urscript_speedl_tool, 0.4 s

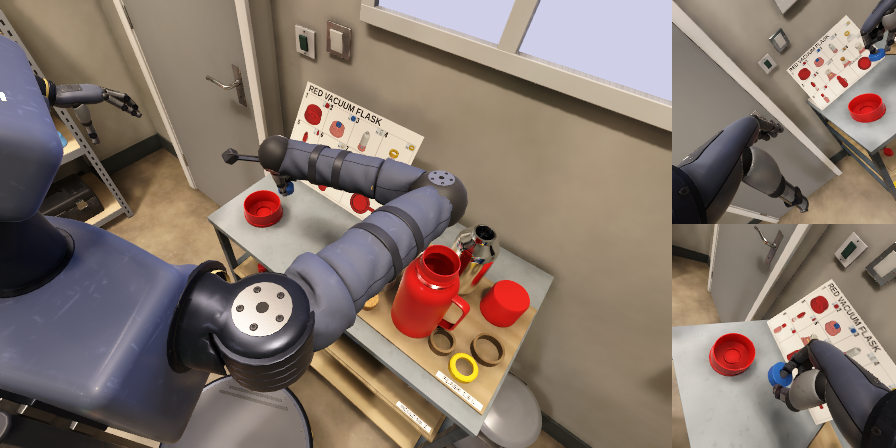R -110 628 625, 0 100 -1, 5 1 100, 1, tips 16 36 124, 16 60 125, 6 44 67, -10 42 60, -21 40 54. L -532 527 731, 19 97 17, -72 26 -65, 96, tips 15 12 123, 21 -106 124, 4 -106 125, -13 -107 122, -28 -104 102. Camera 817, 2 78 63, 100 -3 0

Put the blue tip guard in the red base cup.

speedl(in_tool([0.166, 0.110, 0.110, 0.00, 0.00, 0.00]), a=5) # right
rq_move(255) # right
set_thumb([0.000, 0.005, -0.002]) # right
set_index([0.001, -0.005, -0.002]) # right
set_middle([0.000, 0.003, -0.007]) # right
set_ring([0.001, 0.002, -0.007]) # right
set_little([-0.001, 0.003, -0.005]) # right
speedl(in_tool([0.000, 0.000, 0.000, 0.00, 0.00, 0.00]), a=5) # left
rq_move(0) # left
set_thumb([0.000, 0.000, 0.000]) # left
set_index([0.000, 0.000, 0.000]) # left
set_middle([0.000, 0.000, 0.000]) # left
set_ring([0.000, 0.000, 0.000]) # left
set_little([0.000, 0.000, 0.000]) # left
